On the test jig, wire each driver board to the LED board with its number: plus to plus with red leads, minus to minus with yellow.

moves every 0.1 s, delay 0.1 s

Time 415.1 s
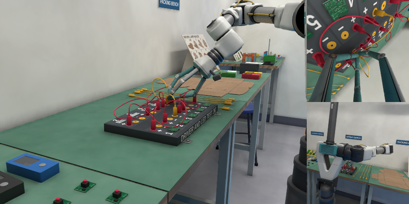C514 R515561508426567494433426495002t500497696i508502698m491503698e600481589

hold
hold
R501502499t500506498i484493494m516494494
R501504499t500507498m517493494
R501506499i483492493
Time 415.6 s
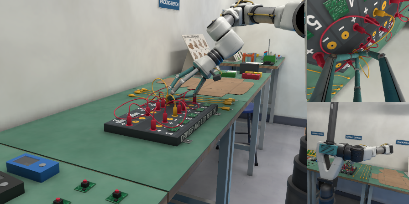C514 R515562508426567494433426495001t500498697i508503699m491503698e600482590

R501506498
Rt500506498i482491493
hold
R500502499m518491493
Rt500506498
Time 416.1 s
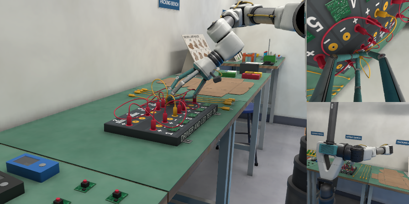C514 R515563508426567494433426495001t500499696i508504699m491504699e600483589

hold
Rm517491493
R500500499t500500499i488494495m512494495
R499498499t500491502i498499499m502499499
R499497499t500485503i505504500m496503500
R499496499500500498500t500487503i506505501m494505501
R497496499501500493500i506505501m494505501
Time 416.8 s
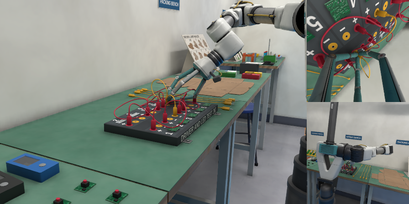C514 R515563508427568494432426495012t500488699i511505699m489505698e600482589

R496495498501500487500i503502500m496503501
R494495498502500481500i500501500m499500500
R493495497502500478500i499500500
R493495497502500477500m501499500
R493495498502500477500
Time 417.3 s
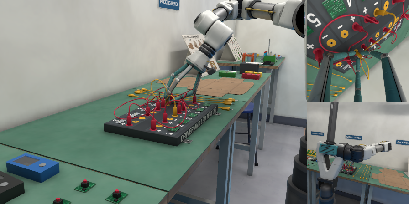C514 R514562508445583496417445494021t500484700i514509700m485508699e592471584

R493495498502500477500
R493495498502500476500
R493496497502500476500
R493497497502500477500t500503500i498498500m502499500
R493498497502500479500t500505500i496497500m504498500
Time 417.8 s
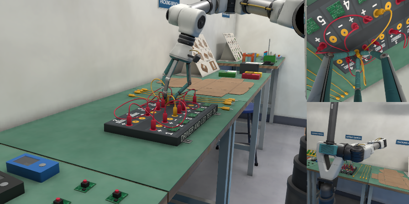C514 R513561508479598498403479493020t500484700i514508700m486508699e580468576

R494498498502500481500t500505500i496497500m504498500
R496498498501500487500t500505500i496498500m504498500
Rt500501500i495498500m504498500
Ri495498500m501500500
Rt500515494i483491492m517490492
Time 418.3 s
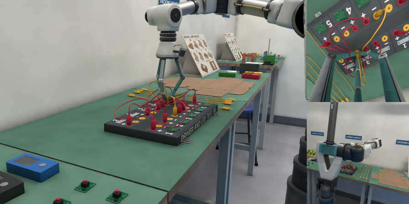C514 R512561508500600499400500493010t500488700i510505700m490506700e573470570

R502500499t500530487i466482481m533481482
R502500500t500531486i464480479m536479480
R502501500t500528488i467481481m533481482
R502503500i466480481m534480481
R502506500t500528487i466480480
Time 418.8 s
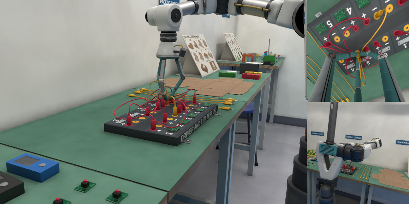C514 R512561508500600499400500493006t500492698i508505699m492506699e573470571

R502508500t500531485i461477476m539477477
R502511500t500535483i458475473m542474474
R503513501t500536482i456474471m544473471e499503500
R503513501e499503500
R503512501m544473472e499503500
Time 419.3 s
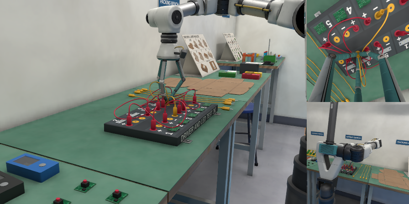C514 R513563508499600499400499493005t500493698i508505699m492506698e573470571

Re498507500
R502512501
hold
hold
R501507500t500530486i461477477m538476478
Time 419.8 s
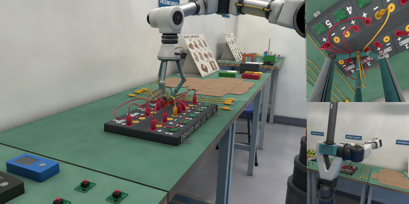C514 R513563508499600499400499493005t500493698i508505699m492506698e574470571

R499502499t500527488i465479480m534478481
R499499499t500525490i468481483m531480484
R499496499t500523491i470482485m529482485
Rt500522491i472484486m528483486
Rt500522491i473484486m526484487
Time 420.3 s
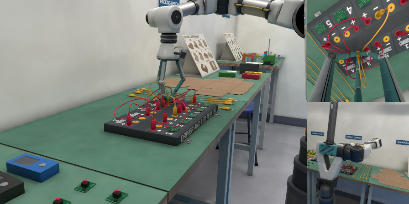C514 R513562508500600499400500493006t500491698i508505699m492506699e573470570

R500497498t500521492i474485487
Rm525484488
Rt500520492m524485488
Ri475486488
R500498499t500513495i482490492m517489492
R500499499t500501499i496498498m504497498
R500498499t500492500i506504500m494503500
R500496499t500492500i507505500m493504500
R500487499t500492501i507506500m492504501
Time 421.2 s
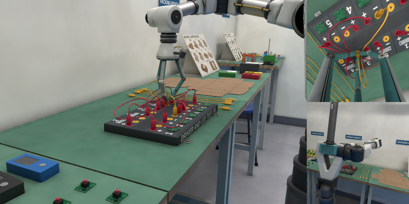C514 R512562508500600500400500493017t500484699i512506699m487508699e573470570

R501477499500501500500t500497501i507506501m497502501
R504466500498504498500t500500501
R510460502496507495500t500501500i501501501m501499500
R518462505494511492500i498498500
R526468507492514490500e522494516
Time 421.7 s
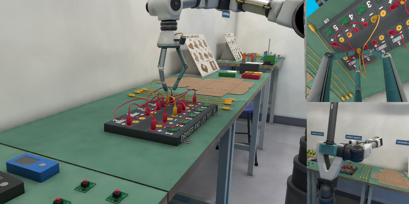C514 R517547509506600494400506503025t500482700i517510700m484509700e577465572

R533478509492516489500
R536484510492516488500
R538490510492516488500
R539494511492516487500
R540496511493516486500
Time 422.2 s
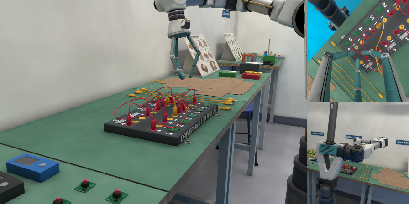C514 R534541513520595478407525525024t500482700i516509700m484509700e590467582

R541496511494516485500
R541497510494515485500e531510518
R540499510494515485500
R540503510495514484500
R538509509496514484500
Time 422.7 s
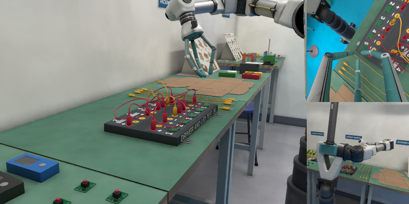C514 R551540516532588464421546541024t500482700i516509700m484509700e604472589

R534519506496514483500
R528528505496514483500
R520536502497513483500e506523505
R513540501497511484500e499522502
R507541498498508489500
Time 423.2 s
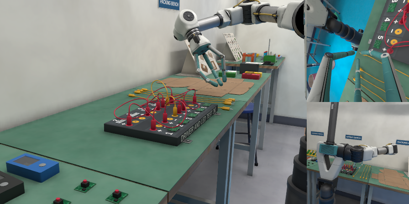C514 R564552518545575451446566551024t500482700i516509700m484509700e610481593

R505539497499504494500
R503532497
R502522497
R501512497
hold
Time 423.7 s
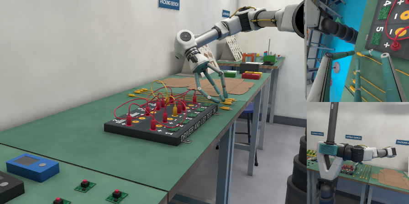C514 R565566517547572448451570552024t500482700i516509700m484509700e608488593

hold
hold
R501506499501502500500t500503500i497499500m503499500
R501513500501503500500t500503499i496498499m504498499
R501516500500503500500t500509497i489494496m511494496
R500513500500502500500t500497500i503501500m497502500
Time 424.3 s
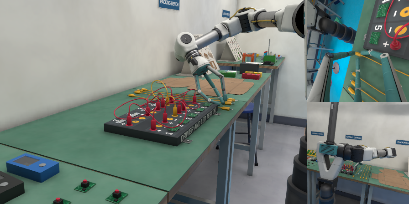C514 R565569517546572448452569554017t500485699i513508699m488507699e608490593

R501508501t500494501i506503501e500502500
R504503503
R507499504500498500500m496502501
R510499504500495500500i502503501m496503501
R511499502500493500500i501503501m496503501
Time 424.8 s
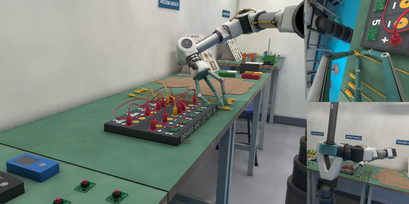C514 R567571518546572448452570554024t500481699i517508699m485508699e609490593

R510499499501493500500i500503501
R508499498i500503501m496503501
Ri500504501m497503502
R503499498500499500500m497503502
Ri499504501
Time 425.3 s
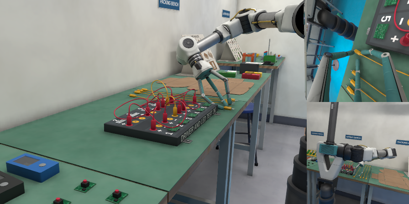C514 R570571519549572451449569550026t500481699i518509700m483509699e609489593

hold
Rt500501500i498501500m500501500
R502500497500503500500t500504499i494497498m506497498
R503500496500505499500t500508498i489494496m511494496
R503500494500505499500t500510497i486492495m515492495
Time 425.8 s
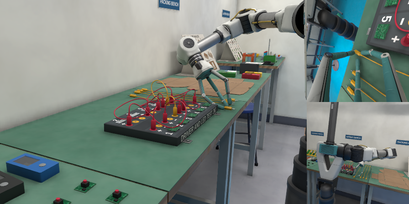C514 R570571518548572450450570552016t500485698i512507698m488507698e610490594

R502499493500503500500t500497502i504502502m496502502
R501501493t500494502i508505503m492505503
R501503496t500498502i504503503m493504503
R501504498t500505500i497499501m499501501
R501504499t500505500m499502501
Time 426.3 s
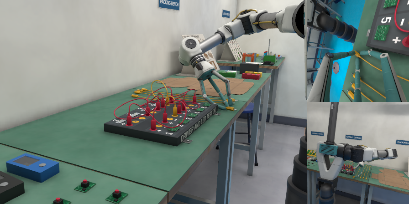C514 R571572517547572449451570553015t500486699i512505699m487505699e611490594

Rt500505500i496500501m499503501
Rt500501500i495500500
Rt500499500i495500500
Rt500503499i497501499m502502500
R501496498t500508497i493498497m507500498
R501489498t500509497i492498497m508499498
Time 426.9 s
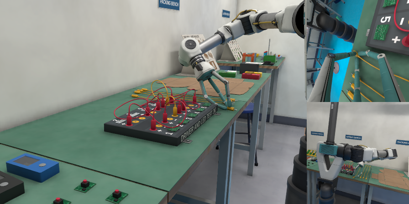C514 R571572517547572448451570553010t500489699i508503699m487504698e611491594

R501482499i492496497m507498498
R501479499i494497498m505498499e505490501
R501481499t500504499i493496497m504498499
R500485498t500497502i501501502m497502503
R500491498t500500502i499499502m500501503
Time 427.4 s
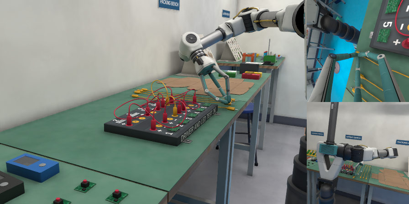C514 R571565516547572449451569553000t500494698i505503698m493504698e612487594

R500495499t500501501m501500502
Rt500504500i497498500m504498500
Rt500504500m505497500
Rt500502499i495497498m504498498
Rt500505498i492495497m507496497
R500498499
R496493501500499500500t500501499i497498498m502498499
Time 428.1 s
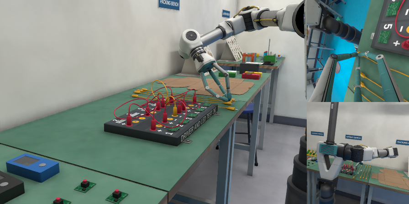C514 R571564516547572449451570553000t500494699i504503700m494503700e612487594

R492487503500497500500t500493500i505502499m495503500
R488483504500496500500t500488500i510506499m491505500
R487482505501496500500i510506500m491506500
R489488503
R493495501
